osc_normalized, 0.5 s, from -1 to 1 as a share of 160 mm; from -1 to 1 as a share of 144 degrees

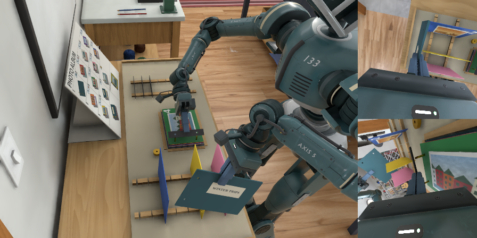R 438 -52 71, 8 88 -46, -4 -46 -89, 1. L 447 283 235, 39 9 -92, -9 -99 -14, 3. Base. Camera 698 691 884, -21 -69 -70, -97 25 5

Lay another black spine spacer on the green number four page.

[-0.001, 0.019, -0.088, 0.000, -0.001, 0.000, 1.00, 0.000, 0.000, 0.000, 0.000, 0.000, 0.000, 0.99, 0.000, 0.000, 0.000]
